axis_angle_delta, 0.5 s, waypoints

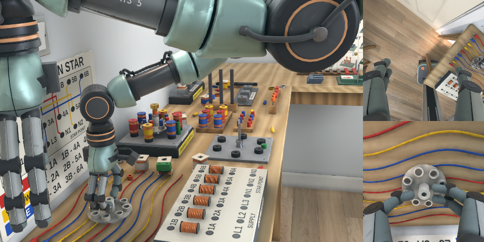R 515 -255 824, 0 0 -100, 50 87 0, 31, tips 0 -25 130, 12 23 131, -12 23 131. L 599 129 1081, 0 0 -100, 0 -100 0, 126, tips 0 75 145, 12 -74 147, -12 -74 147. Base. Camera 528 578 1288, -21 -92 -32, -97 24 -5

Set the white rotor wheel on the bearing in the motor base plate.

right position: 0.0 0.0 -0.5; gripper: 2.5; thumb: 0.0 0.5 0.0; index: 0.0 -0.4 0.0; middle: 0.0 -0.5 0.0
left position: 0.0 0.0 0.0; rotation: 0.17 0.99 0.01 0.1
base: 0.0 0.0 0.0
